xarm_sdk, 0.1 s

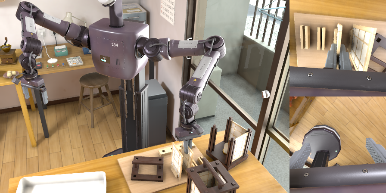R 451 -256 1077, 0 0 -100, 0 -100 0, 110. L 341 516 935, 15 10 -98, 72 -69 4, 4. Base. Camera 1355 784 1879, -76 -37 -53, -43 90 -1
right.set_servo_cartesian([451.3, -255.6, 1076.6, 180.0, 0.1, 0.0])
right.set_gripper_position(850)
left.set_servo_cartesian([341.1, 516.5, 934.8, 177.6, -10.1, 46.6])
left.set_gripper_position(29)
base.move(0.0, 0.0, 0.0)

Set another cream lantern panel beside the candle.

right.set_servo_cartesian([451.3, -255.6, 1076.7, 180.0, 0.0, 0.0])
left.set_servo_cartesian([342.1, 516.9, 965.5, 177.6, -10.1, 45.8])
left.set_gripper_position(0)
base.move(-0.1, 0.1, 0.0)
